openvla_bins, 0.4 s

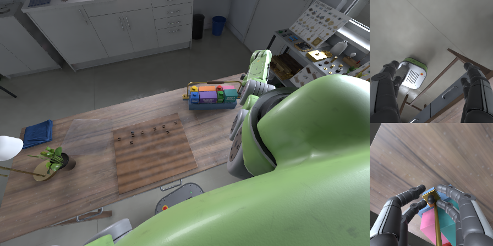R 375 -191 913, 0 50 87, -47 77 -44, 21, tips 18 -19 147, 18 19 147, -18 18 146, -18 -18 145. L -533 623 406, 0 50 87, -84 -48 27, 126, tips 18 74 147, 18 -74 147, -18 -74 147, -18 74 147. Base. Head -30 60. Camera 788, 0 -50 -87

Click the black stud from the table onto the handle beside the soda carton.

128 124 121 128 128 128 43 128 128 128 128 128 128 128 128 128 128 128 129 128 128 128 128 128 128 255 128 128 128 128 128 128 128 128 128 128 128 128 128 128 128 128 128
